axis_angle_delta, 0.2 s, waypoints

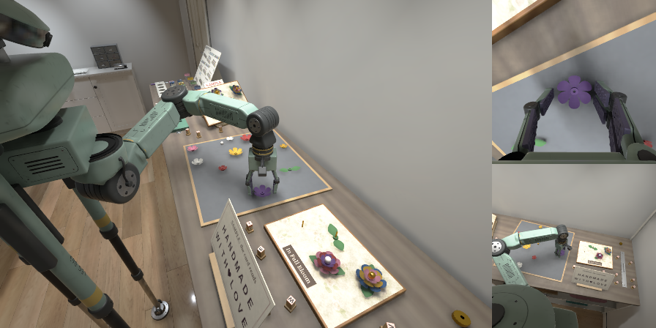R 648 -51 892, 0 0 -100, -89 45 0, 69. Base. Camera 397 -567 1406, 29 76 -58, 92 -38 -4

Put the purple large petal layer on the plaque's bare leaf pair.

position: 0.0 0.0 -0.3
base: 0.0 0.0 0.0
